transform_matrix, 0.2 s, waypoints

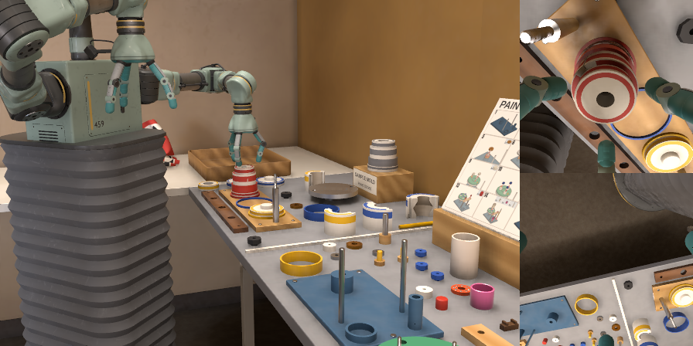R 342 -170 370, 0 0 -100, 0 100 0, 142, tips 0 -82 147, 71 41 147, -71 41 147. L 288 407 137, 1 0 -100, 77 64 0, 77, tips 0 46 146, 41 -23 146, -40 -23 146. Base. Camera 1159 -1138 473, -46 86 -21, 89 46 -2
right matrix: -1.000 0.000 -0.003 0.342 0.000 1.000 0.000 -0.170 0.003 0.000 -1.000 0.370; gripper: 0.142; thumb: 0.000 -0.082 0.147; index: 0.071 0.041 0.147; middle: -0.071 0.041 0.147
left matrix: -0.640 0.769 0.006 0.288 0.769 0.640 0.001 0.407 -0.003 0.005 -1.000 0.137; gripper: 0.077; thumb: 0.000 0.046 0.146; index: 0.041 -0.023 0.146; middle: -0.040 -0.023 0.146
base: 0.000 0.000 0.000

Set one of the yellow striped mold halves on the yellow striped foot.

right matrix: -1.000 0.000 -0.002 0.342 0.000 1.000 0.000 -0.170 0.002 0.000 -1.000 0.370
left matrix: -0.640 0.769 0.001 0.288 0.769 0.640 -0.005 0.407 -0.004 -0.003 -1.000 0.150
base: 0.000 0.000 0.001
